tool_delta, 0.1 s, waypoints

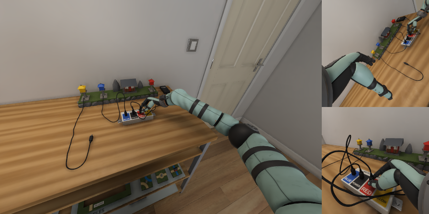R -77 359 445, -66 65 -37, -54 -6 84, 0, tips 15 33 104, 12 54 107, 6 37 53. L -348 96 161, 0 100 0, 10 0 -100, 81, tips 13 10 103, 18 -89 104, 3 -90 105. Base. Camera 407, 4 59 80, 100 -6 0

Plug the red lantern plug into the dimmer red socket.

R499500497501501501507t500493500i500504500m500500501 L500499501500500500500 B500500500
